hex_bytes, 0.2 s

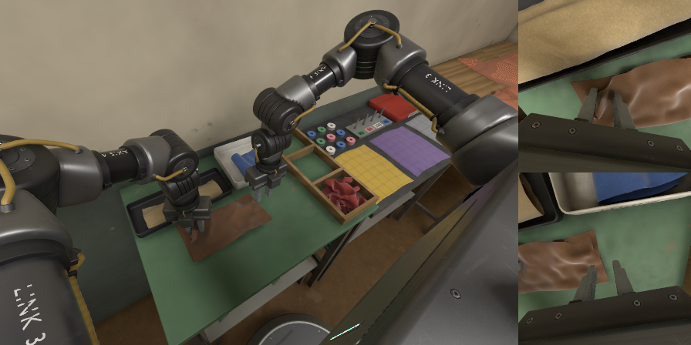R 38 561 423, -4 100 -3, 81 5 58, 28. L -155 601 331, 1 100 0, 100 -1 5, 26. Base. Camera 615, 3 74 67, 100 -5 0

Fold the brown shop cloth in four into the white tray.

800800800800800800BE08007FF7EC800800800C1E800800800
